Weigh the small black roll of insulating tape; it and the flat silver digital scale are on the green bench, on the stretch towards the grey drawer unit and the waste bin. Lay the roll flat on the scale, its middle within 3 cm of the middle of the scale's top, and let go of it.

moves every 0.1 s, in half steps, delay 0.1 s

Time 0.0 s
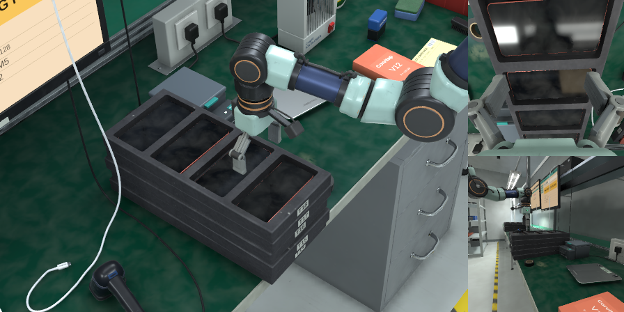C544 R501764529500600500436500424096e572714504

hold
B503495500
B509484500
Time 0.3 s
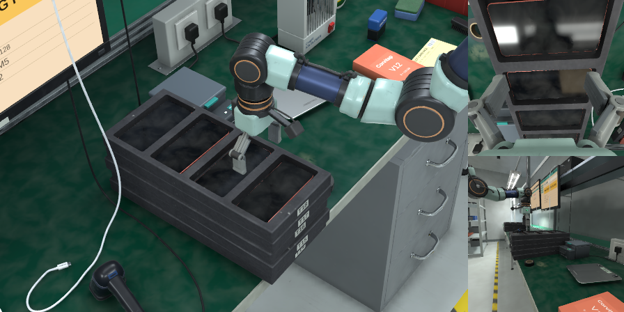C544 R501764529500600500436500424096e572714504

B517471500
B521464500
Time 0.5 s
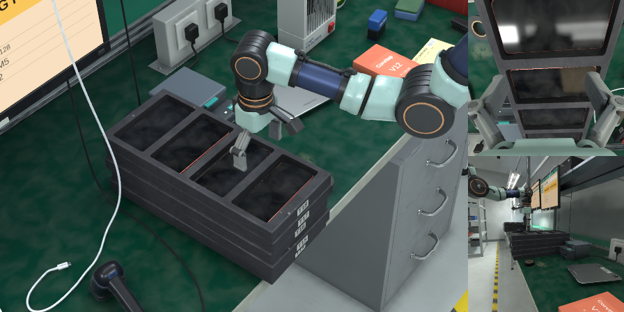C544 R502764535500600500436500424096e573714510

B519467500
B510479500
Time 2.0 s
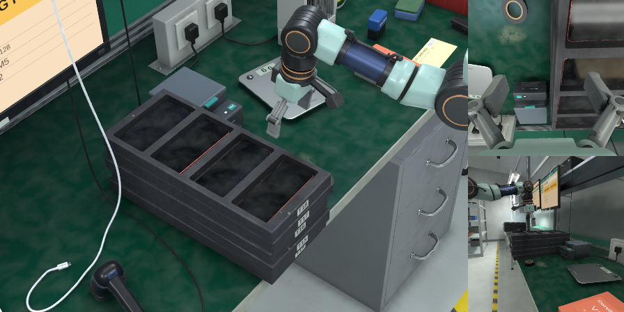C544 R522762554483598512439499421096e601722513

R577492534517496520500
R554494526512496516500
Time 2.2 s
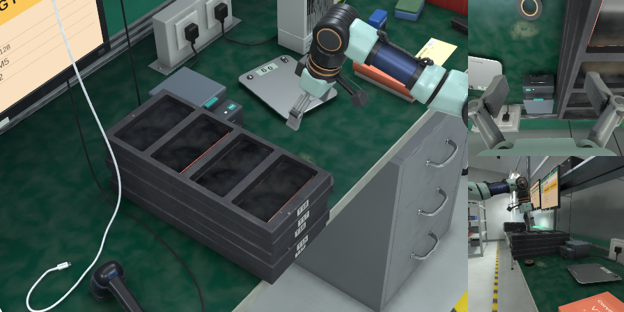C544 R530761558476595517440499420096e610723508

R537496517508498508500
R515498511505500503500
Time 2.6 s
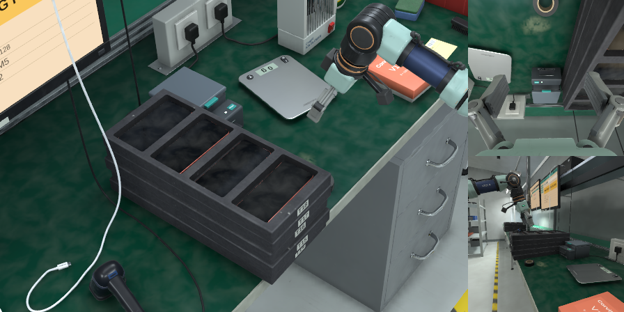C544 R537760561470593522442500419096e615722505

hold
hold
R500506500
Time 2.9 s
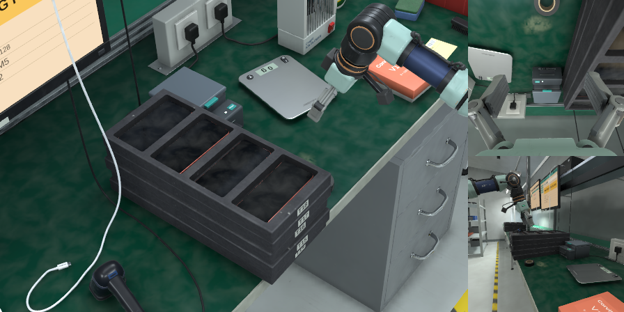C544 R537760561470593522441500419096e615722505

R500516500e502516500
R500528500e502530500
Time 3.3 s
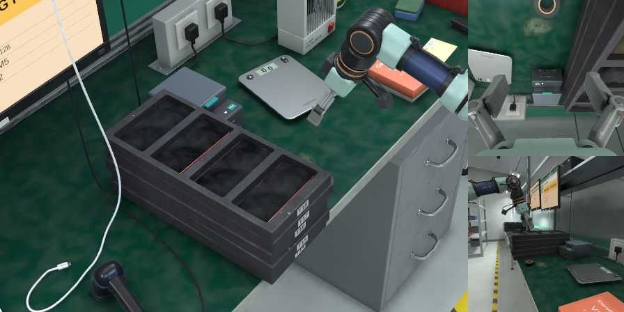C544 R537764561470593522441500419096e615727505

R500554500e503544497
R500550500e503542497
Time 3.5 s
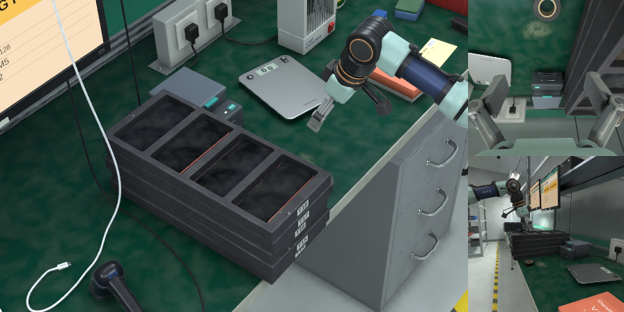C544 R537769561470593522441500419096e615732505

R500546500e502542500
R500542500e502542500
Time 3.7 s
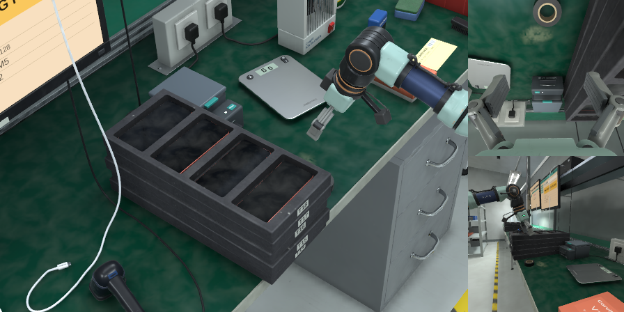C544 R537775561470593522441500419096e615736505

R500542500e502544500
R500540500e502544500
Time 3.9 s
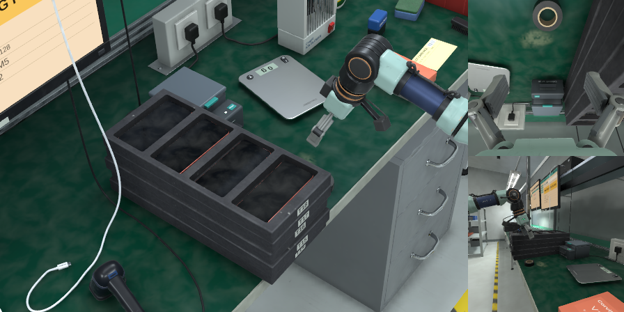C544 R537779561470593522441500419096e615741505

R500542500e502544500
R500542500e502542500
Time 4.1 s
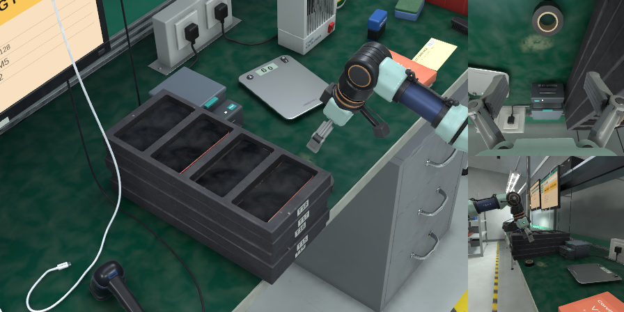C544 R537783561470593522441500419096e615745505

R500544500e502542500
R500542500e502542500
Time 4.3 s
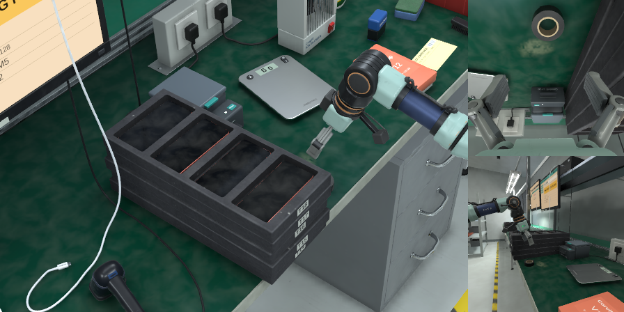C544 R537788561470593522441500419096e615749505

R500542500e502542500
R500540500e502542500
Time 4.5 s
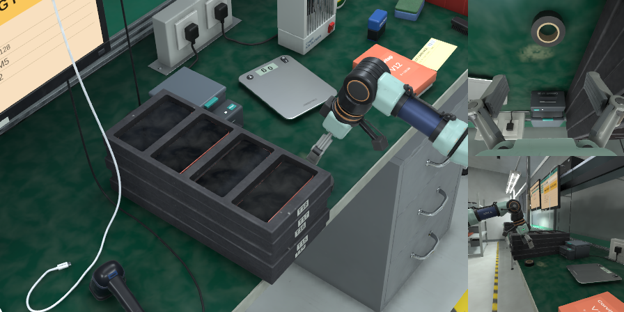C544 R537792561470593522441500419096e615754505

R500540500e502542500
R500540500e500542500
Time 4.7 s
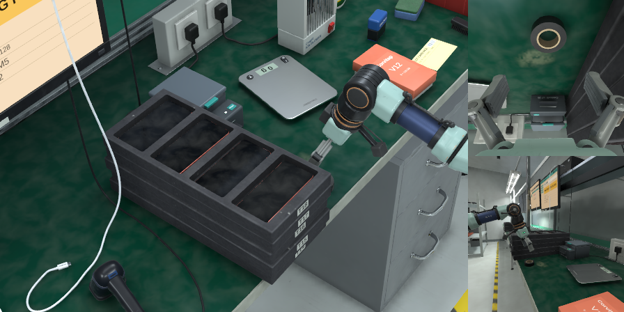C544 R537796561470593522441500419096e615758505

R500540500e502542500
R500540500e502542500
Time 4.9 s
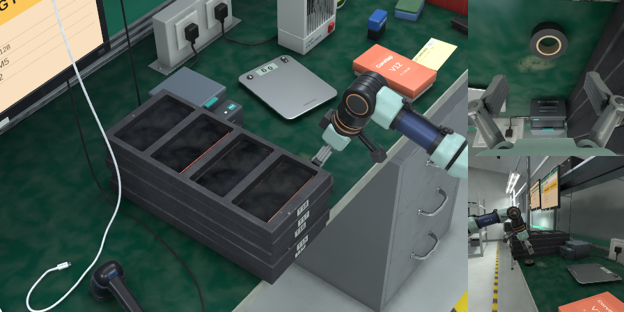C544 R537801561470593522441500419096e615762505

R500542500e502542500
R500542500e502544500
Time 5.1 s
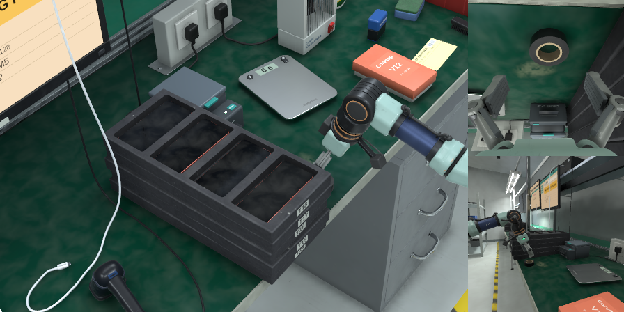C544 R537805561470593522441500419096e615767505

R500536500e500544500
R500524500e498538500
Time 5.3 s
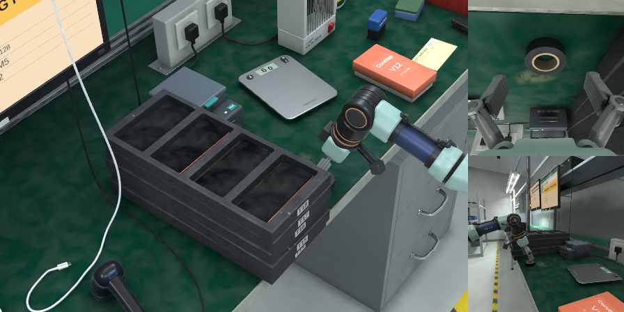C544 R537809561470593522441500419096e615771505

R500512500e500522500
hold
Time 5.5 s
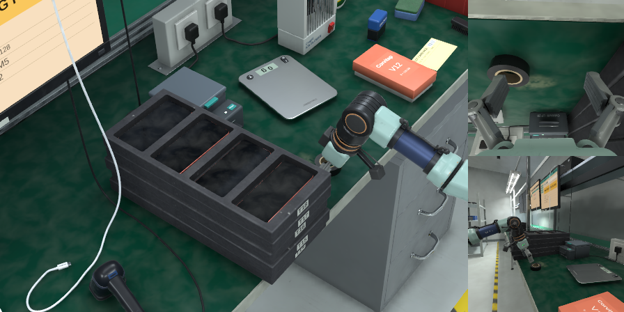C544 R537811561470593522441500419096e615774505

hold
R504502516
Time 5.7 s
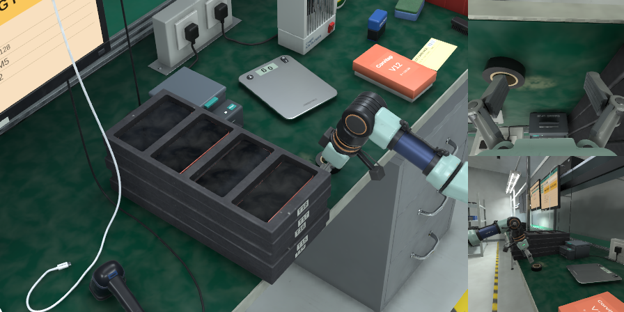C544 R537811561470593522441500419096e615774505

R508502533
R514502556
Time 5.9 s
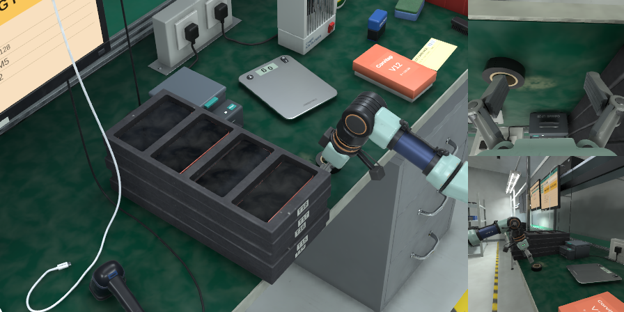C544 R537811563470593522441500419096e614774506

R518502570
R516512564
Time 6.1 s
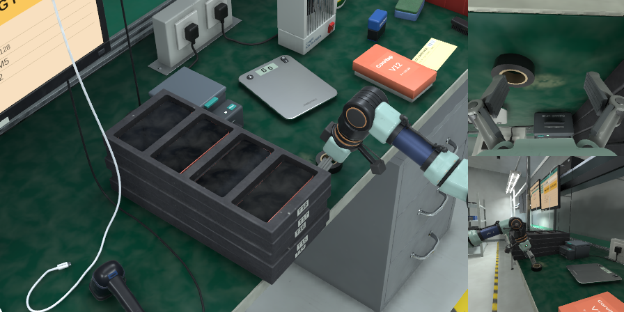C544 R539812569470593521442500419096e612774508

R513518550502500500488
R506522525
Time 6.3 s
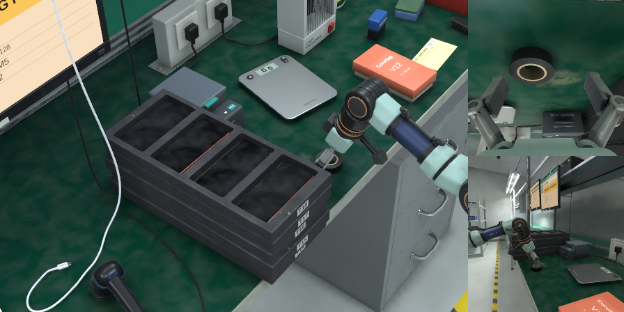C544 R541813576470593521442500419096e610774509

R502518510
R500512500
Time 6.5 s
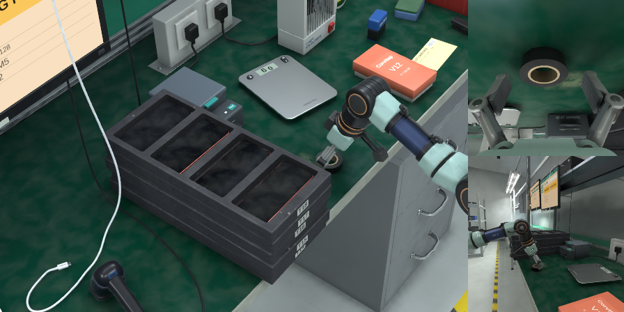C544 R541815578470593522442500419084e610774510

hold
hold
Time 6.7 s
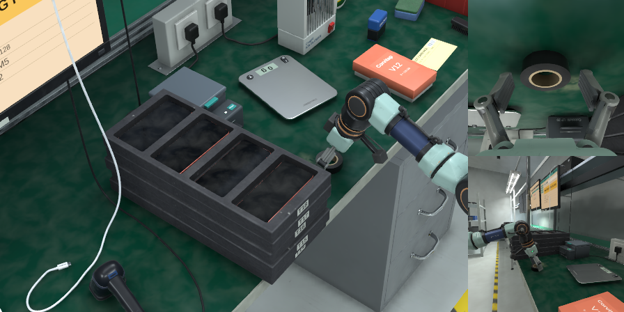C544 R541816578470593522442500419084e610774510

R500500500500500500460
R500502500500500500460
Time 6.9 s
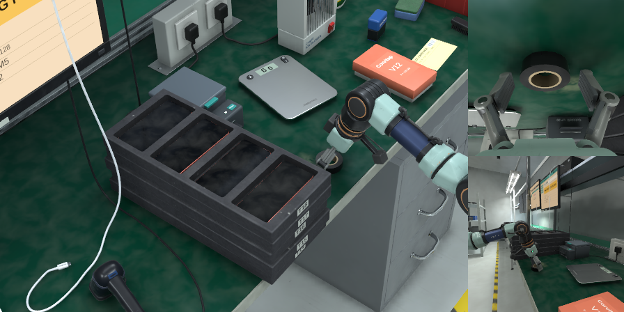C544 R541816578470593522442500419084e610774510

R500502500500500500460
R500500500500500500460
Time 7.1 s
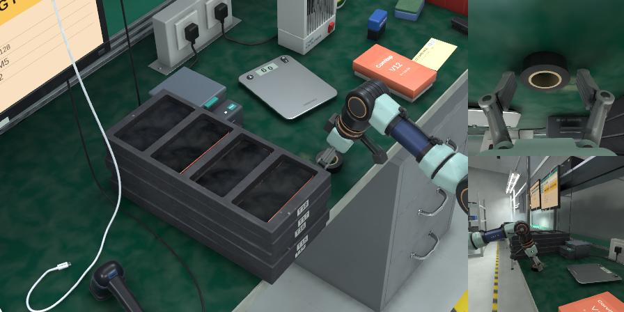C544 R541816578470593522442500419067e610774510

R500500500500500500460
R500500500500500500490
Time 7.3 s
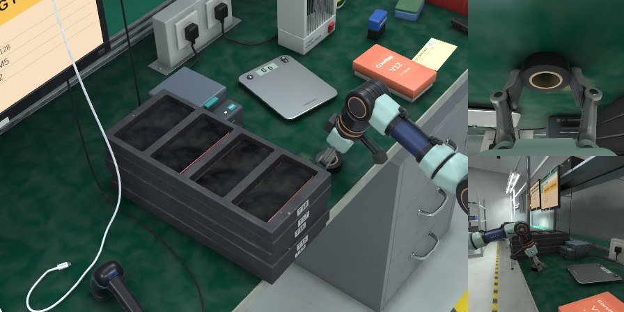C544 R541816578470593522442500419061e610774510

R500498500500500500490
R500482500500500500490
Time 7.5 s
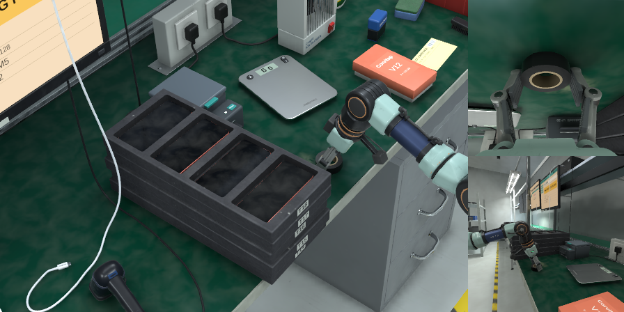C544 R541816578470593522442500419060e610774510

R499464504
R495448514
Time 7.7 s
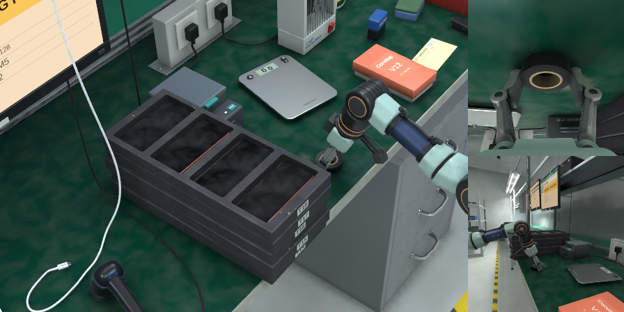C544 R541814578470593522442500419060e609774510

R493442522
R492450525
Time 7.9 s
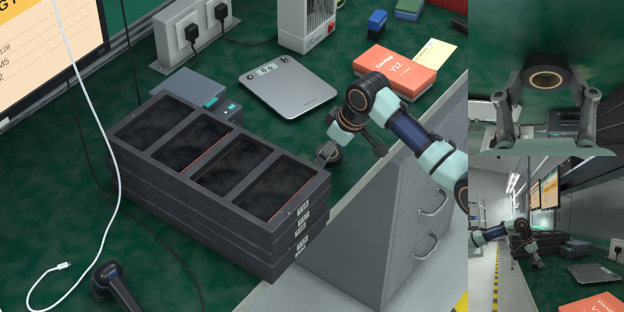C544 R541808580470593522442500419060e607774513

R494470518
R496486509
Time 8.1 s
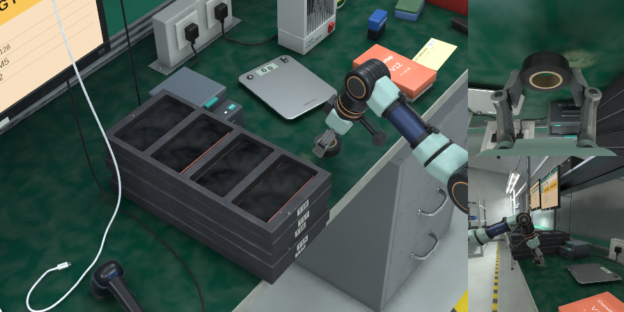C544 R540803582470593522442500419060e605773515

hold
hold
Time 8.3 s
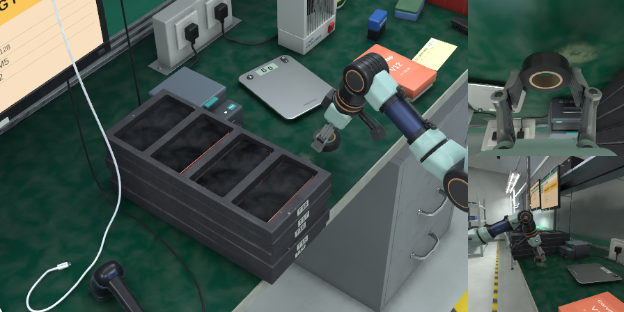C544 R540802583470593522442500419060e605773515

hold
R495500522500504500500
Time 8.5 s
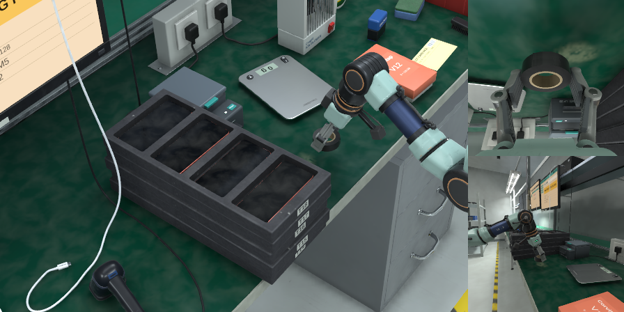C544 R540802583470593522442500419060e605773515

R489500546500508500500
R476498578500512500500
